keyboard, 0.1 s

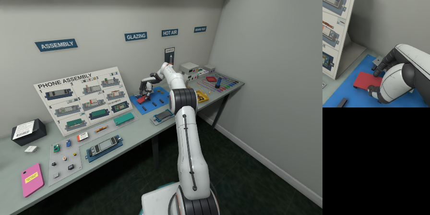R -144 538 769, -30 90 -30, -70 0 72, 15, tips 21 40 176, 22 91 178, 10 62 95, -14 59 85, -31 58 77. Camera 580, 0 65 76, 100 0 0

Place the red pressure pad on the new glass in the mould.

> d3 r11 s3 x14
